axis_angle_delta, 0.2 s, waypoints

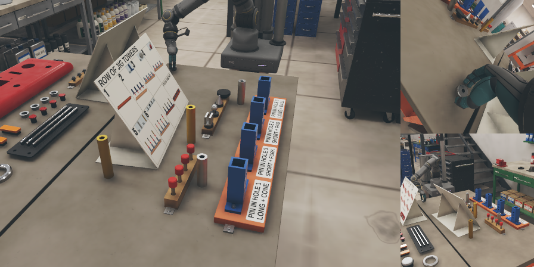R 410 -266 903, 0 0 -100, 96 27 0, 36, tips 13 15 104, 17 64 106, 3 64 105. Base. Camera 1849 285 1521, -81 -24 -54, -28 96 0

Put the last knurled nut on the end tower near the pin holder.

position: 0.1 0.0 -0.8; gripper: 1.7; thumb: 0.0 1.0 0.0; index: 0.0 -1.3 0.0; middle: 0.0 -1.2 0.0
base: 0.0 0.0 0.0
